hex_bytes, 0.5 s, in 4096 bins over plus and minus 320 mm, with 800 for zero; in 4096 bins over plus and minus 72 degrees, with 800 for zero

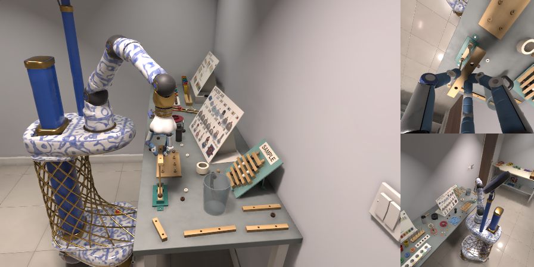R -110 497 822, -3 100 -1, 99 3 14, 12, tips 0 -22 147, 5 7 144, -8 7 143. Base. Camera 701, 2 45 89, 100 -5 0

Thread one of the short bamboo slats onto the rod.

8027F184A8167FE805FFF800800800800800800800800800800800800
